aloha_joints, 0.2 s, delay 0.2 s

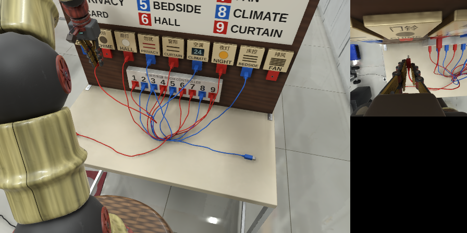R joints -23 35 25 64 -5 51 31, 721 277 235, 11 -2 -99, -9 -100 1, 12. Torso joints 313. Camera -42 -175 820, 66 12 -74, 17 -99 -1
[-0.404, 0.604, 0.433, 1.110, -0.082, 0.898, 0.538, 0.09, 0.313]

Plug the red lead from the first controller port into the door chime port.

[-0.385, 0.690, 0.393, 1.019, -0.067, 0.924, 0.489, 0.00, 0.313]
